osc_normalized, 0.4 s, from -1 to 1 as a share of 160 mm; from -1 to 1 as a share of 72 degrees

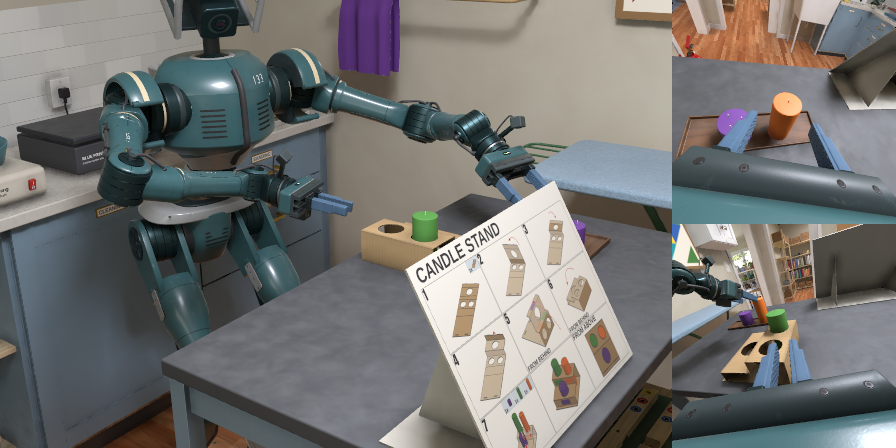R 480 24 932, 87 47 -13, 47 -88 0, 15. L 723 308 949, 85 -2 -52, -2 -100 0, 72. Camera 1744 -941 1498, -75 56 -35, 61 80 -3

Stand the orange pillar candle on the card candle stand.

[0.000, 0.000, 0.000, 0.000, 0.000, 0.000, 0.72, 0.088, -0.003, -0.049, 0.000, 0.000, 0.000, -0.31]
